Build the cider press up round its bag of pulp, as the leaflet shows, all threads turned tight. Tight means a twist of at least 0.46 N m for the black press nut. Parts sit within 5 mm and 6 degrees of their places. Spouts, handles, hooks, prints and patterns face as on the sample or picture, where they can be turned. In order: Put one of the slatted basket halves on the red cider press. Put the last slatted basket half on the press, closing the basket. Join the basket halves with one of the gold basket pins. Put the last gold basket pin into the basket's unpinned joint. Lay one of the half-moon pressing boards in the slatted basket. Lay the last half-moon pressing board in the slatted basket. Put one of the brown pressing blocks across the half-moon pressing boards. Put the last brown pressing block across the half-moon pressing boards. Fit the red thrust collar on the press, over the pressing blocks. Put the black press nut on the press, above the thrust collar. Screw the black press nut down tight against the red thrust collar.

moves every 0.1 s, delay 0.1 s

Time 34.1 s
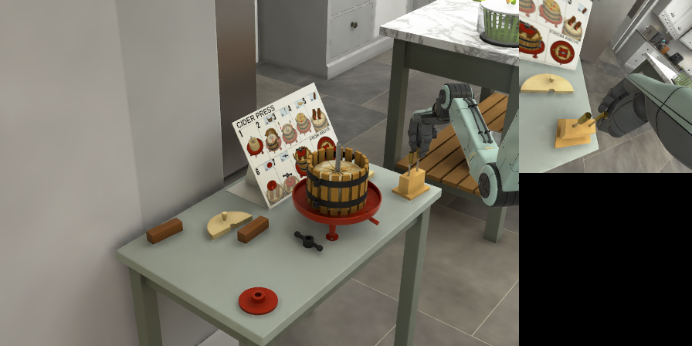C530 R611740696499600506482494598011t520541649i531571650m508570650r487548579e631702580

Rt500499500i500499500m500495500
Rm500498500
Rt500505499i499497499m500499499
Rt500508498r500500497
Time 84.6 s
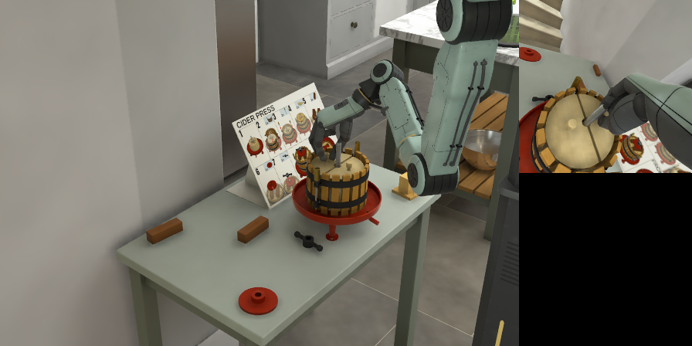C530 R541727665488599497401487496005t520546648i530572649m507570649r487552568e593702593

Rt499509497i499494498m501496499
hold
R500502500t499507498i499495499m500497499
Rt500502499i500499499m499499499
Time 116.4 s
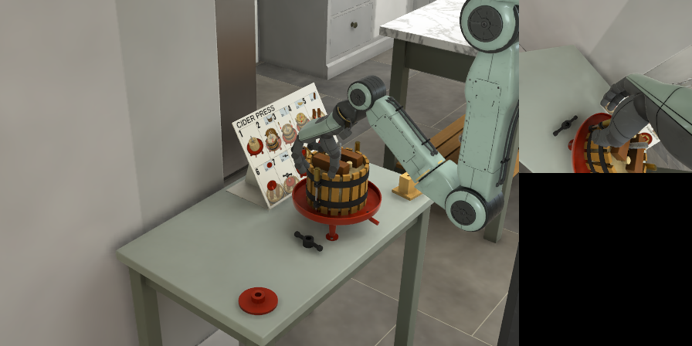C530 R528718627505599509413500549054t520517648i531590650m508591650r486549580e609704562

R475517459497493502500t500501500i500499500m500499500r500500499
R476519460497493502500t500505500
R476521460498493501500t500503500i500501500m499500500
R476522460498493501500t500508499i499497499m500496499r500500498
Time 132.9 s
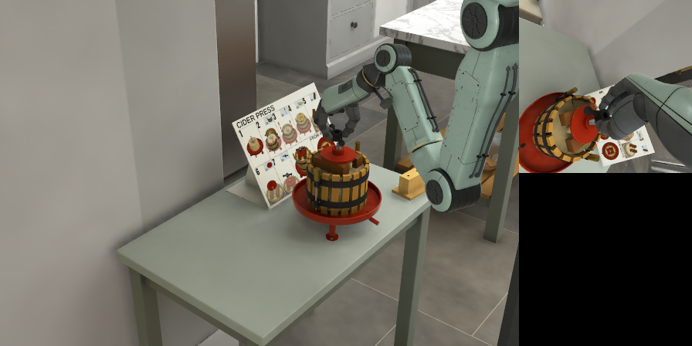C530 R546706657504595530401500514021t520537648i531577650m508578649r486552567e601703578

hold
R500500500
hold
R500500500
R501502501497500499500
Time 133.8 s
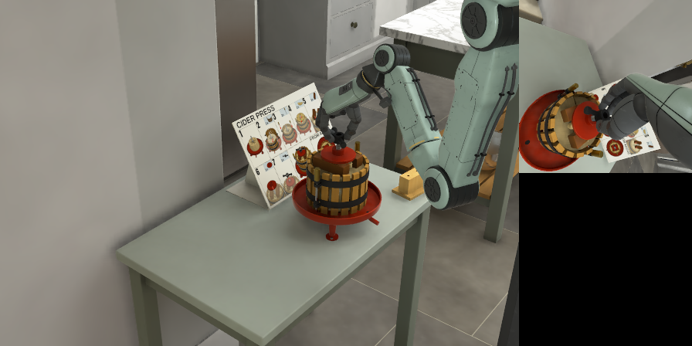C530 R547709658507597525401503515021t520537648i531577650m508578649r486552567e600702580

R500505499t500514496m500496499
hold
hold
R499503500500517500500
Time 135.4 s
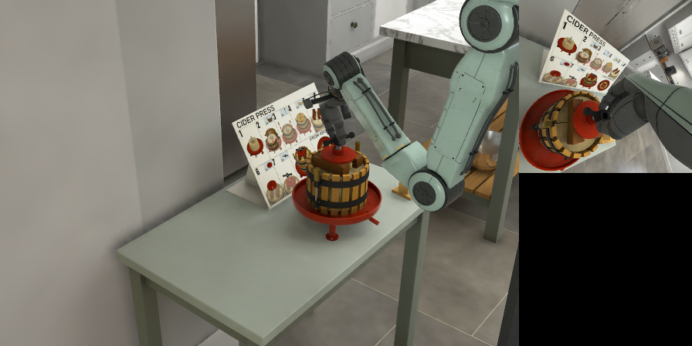C530 R546709658525597502480503598021t519536649i531577649m508576650r486552567e592702579

hold
R500498500t501509497i499496499m500497498
Rt500502500i500499500m500499500
R500498500500501500500t500499500i500501500m500501500
hold
Rt500500499i500501500m500501500
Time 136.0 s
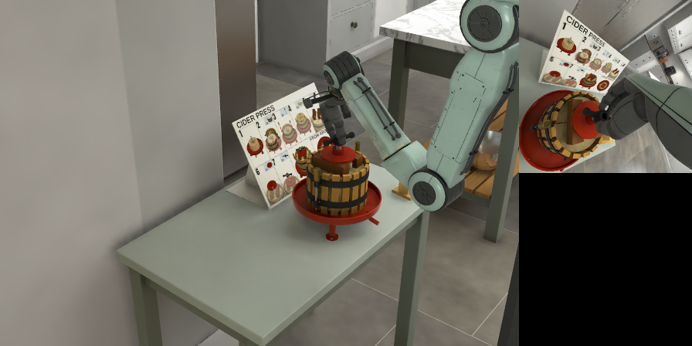C530 R546709658525597502481503598023t519534649i531577650m508577650r486552567e592702579

Rt500499500i500501500m500501500
Rt500496500i500505500m500504500
Rt500492500i500508500m500507500r500498505
Rt501494500r500498506
Ri499503500r500499506
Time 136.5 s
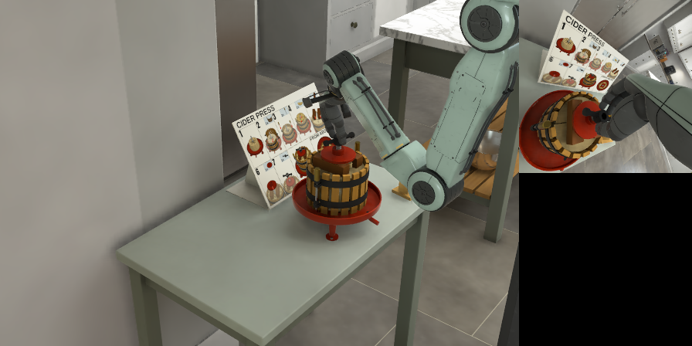C530 R546708658525597502481503598032t519530649i531582650m508581650r486551568e591701579

Ri499500500r500499507
Rr500499506
R500498500r500499505
R500493500
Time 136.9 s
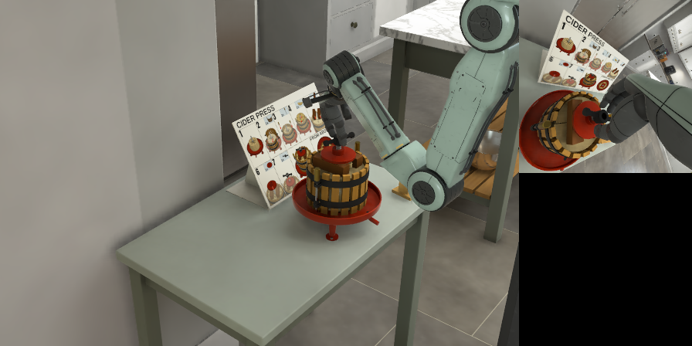C530 R546708658525597502481503598039t520527649i531585650m508585650r487549577e591701579

R500487500500497501500
R501482498501490503500
R502483496501484506500
R503490494500478508500
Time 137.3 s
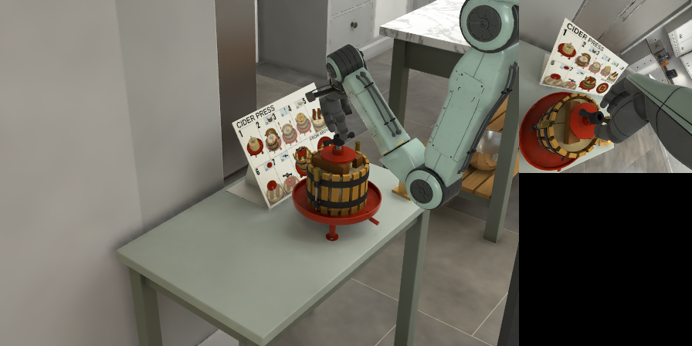C530 R546703658523597504474502597039t520527649i530585650m508585650r486549579e591701580

R503496494500473510500
R503499494501473510500
R503499494501474510500
R503500494500474510500
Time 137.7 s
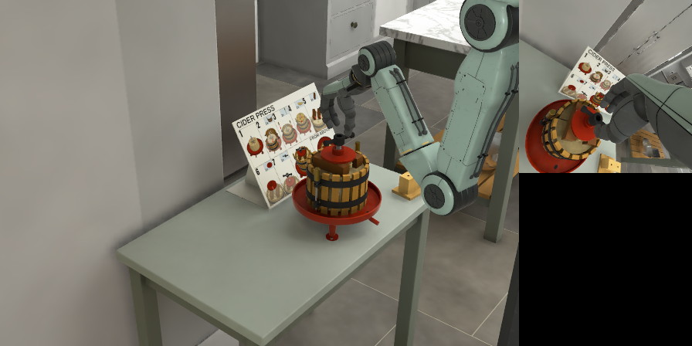C530 R547701655507599511441495581039t520527649i530585650m508585650r486549579e599703575

R503500495500474510500
R503500495500474510500
R503500496500474510500
R503500496501474510500
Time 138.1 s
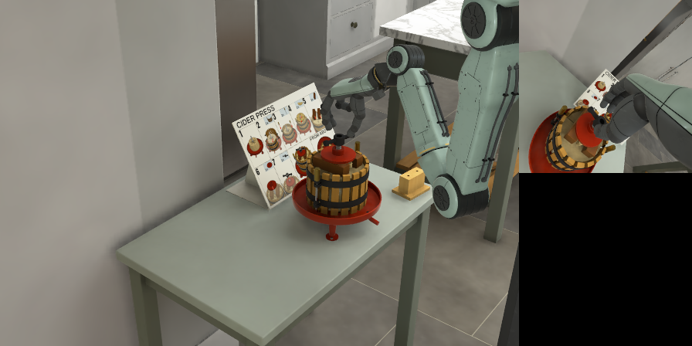C530 R547700653488599512416484551039t520527649i530585650m508585650r486549579e604703573

R503500496501476510500
R503500497500479508500
R501500498499487505500
R500500500
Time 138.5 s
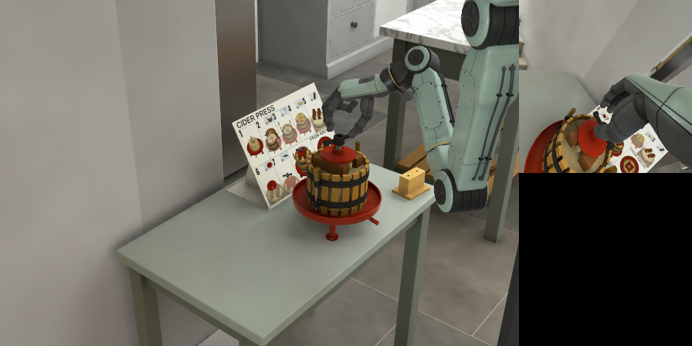C530 R547700651471595507406470518039t520527649i530585650m508585650r486549579e605703577

hold
hold
Rt500501500
R500500500t518507500i501514501m501506502r500499502
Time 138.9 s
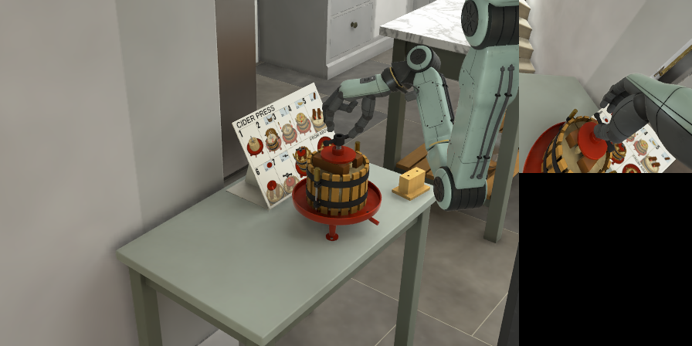C530 R547700651469595505406469514039t520527649i530585650m508585650r486549579e605703578

Rt548531491i502537498m501528504r500498519
Rt561554472i504570480m500568495r496530557
Rt544572453i503566471m498585475r492592556
Rt503573446i501545473m497567470r492618522
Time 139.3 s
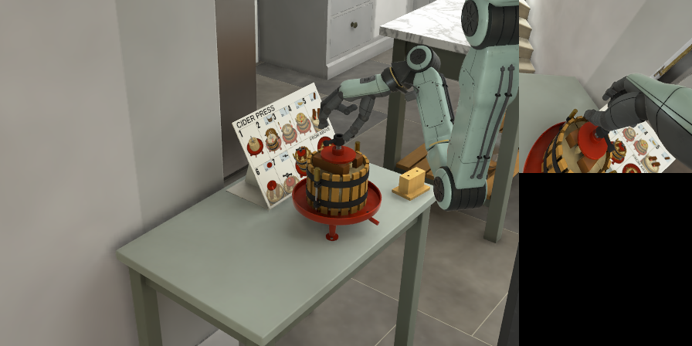C530 R547700651469595505406469515047t565552642i533623648m509615655r486548603e605703578

Rt487547464i500520482m498533476r495593486
Rt486522483i500506495m499504496
Rt497501500i496489511m499491508r499512490
Rt497485510i489453531m499445525r501479513
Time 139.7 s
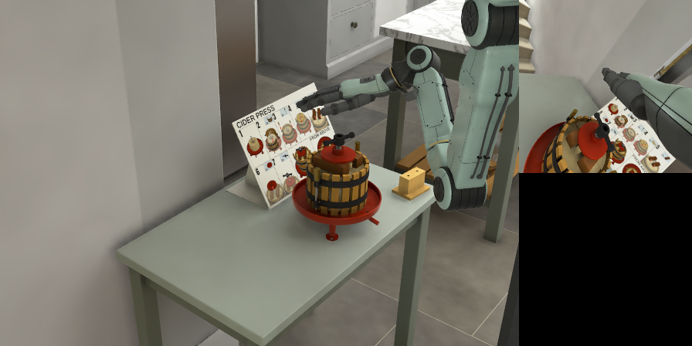C530 R547700651469595505406469515033t573622590i534669619m506680626r478666624e605703578

Rt488467516i489415532m500394503r505416516
Rt473452511i493406517m502388459r508384477
Rt461445499i499437502m503429445r507408446
Rt471463492i501471496r504461443
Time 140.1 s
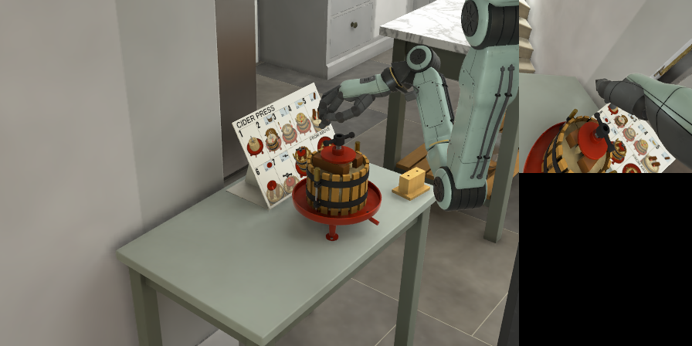C530 R547700651469595505406469515000t559593605i522591654m506575634r483587638e605703578

Rt481478493i500493498m501496488
Rt492494496m500499493r501500491
R500501500t496497498i501494498m500500494r500500497
R500508500r500500498
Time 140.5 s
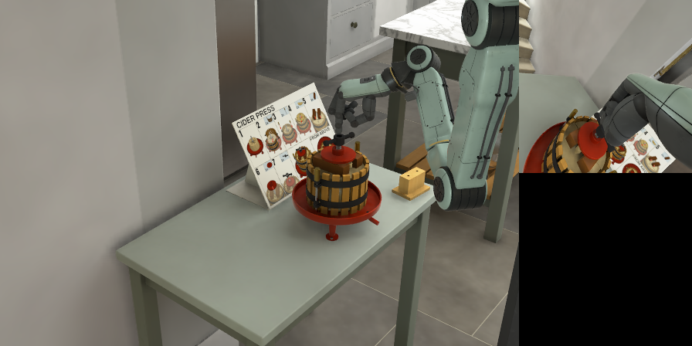C530 R547700651469595505406469515000t529555598i522562650m508552594r487548582e605703578

R501516499500500499500
R501520499i500499500
R500520499
R499515500
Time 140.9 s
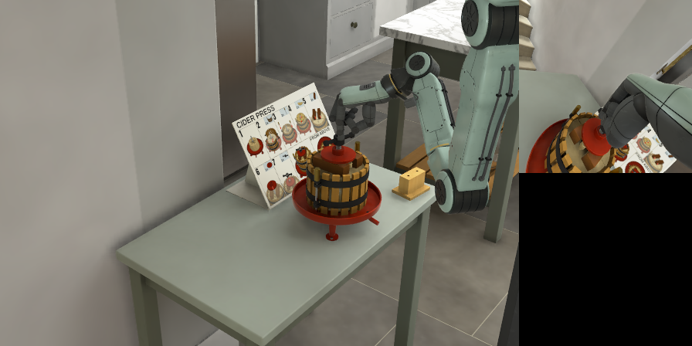C530 R548706651470595504406470515000t527553597i523558649m508552590r487548580e605703575

R498510500
R495505501
R492502502
R488500506
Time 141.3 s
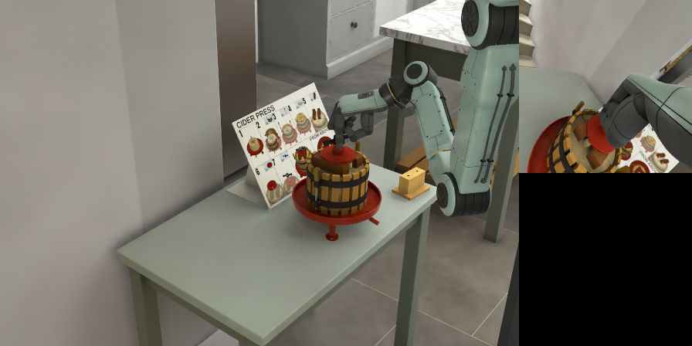C530 R547711651470595504406470515000t527553597i523558649m508552590r487548580e605703573

R485499511
R487499517
R490500522
R498500525
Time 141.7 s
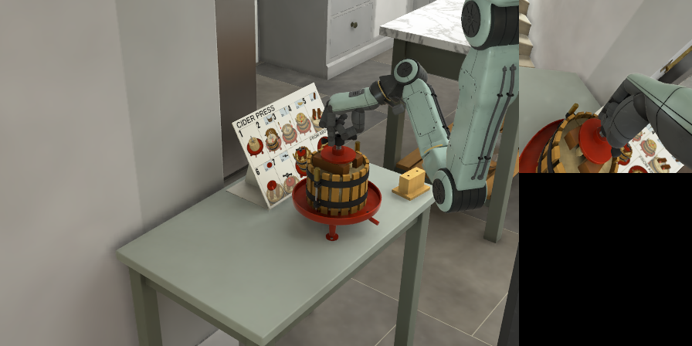C530 R541711655470595504406470515000t527553597i523556649m508552590r487548580e604703578

R507500525
R515500521
R521500514
R524500505
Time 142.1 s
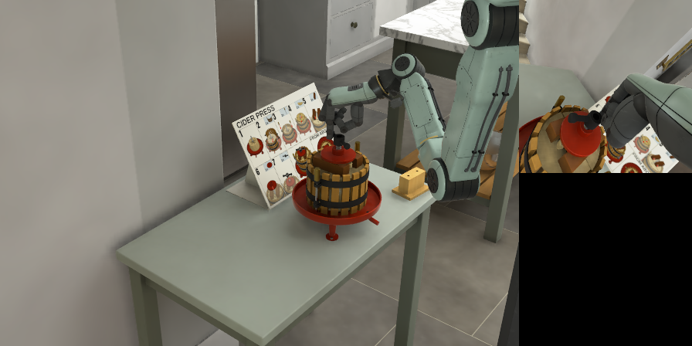C530 R543711665470595504406470514000t527553597i523559650m508552590r487548580e603701587

R525500497
R522500489i500497499
R518501482i500496499
R510501477i501495498
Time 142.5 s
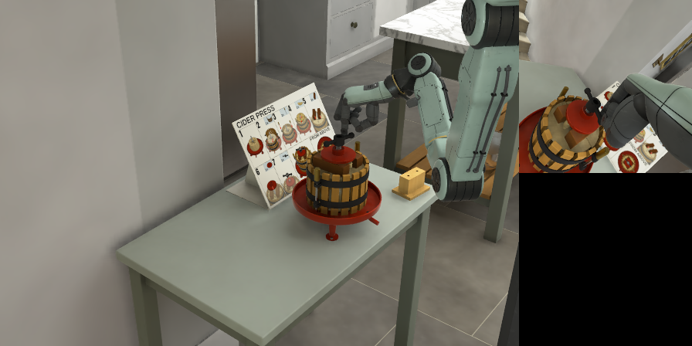C530 R553711666470595505406469515000t527553597i523561650m508552590r487548580e606702585

R502500474
R492500476i500497499
R485501480i500499500
R479501486
